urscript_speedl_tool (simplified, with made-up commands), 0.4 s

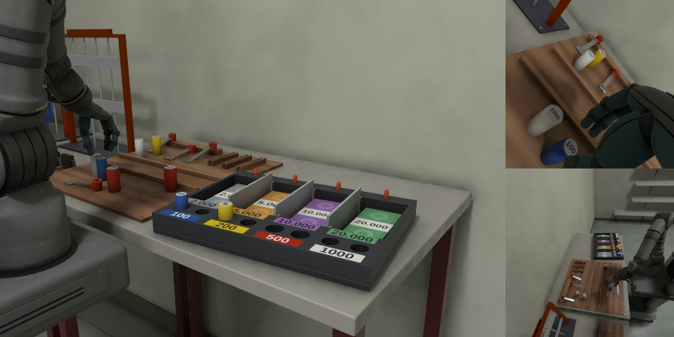R -342 249 992, 1 100 -1, 52 0 85, 33, tips 12 17 105, 18 62 105, 3 62 106. Base. Camera 324, 0 29 96, 100 1 0

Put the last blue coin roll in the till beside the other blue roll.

speedl(in_tool([0.000, 0.000, 0.000, 0.00, 0.00, 0.00]), a=5)
rq_move(151)
set_thumb([0.000, 0.000, 0.000])
set_index([0.000, 0.000, 0.000])
set_middle([0.000, 0.000, 0.000])
set_base([0.000, 0.000, 0.000])
